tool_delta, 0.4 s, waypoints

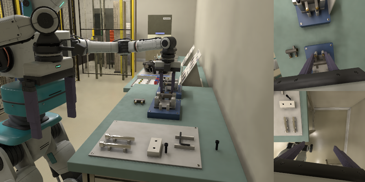R -213 254 575, 0 100 0, -35 0 -94, 128. L 159 354 1194, 0 100 -1, 98 0 -20, 45. Base. Camera 1282, 0 28 96, 100 0 0

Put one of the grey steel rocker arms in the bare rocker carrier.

R500499501 L500500499500500500512
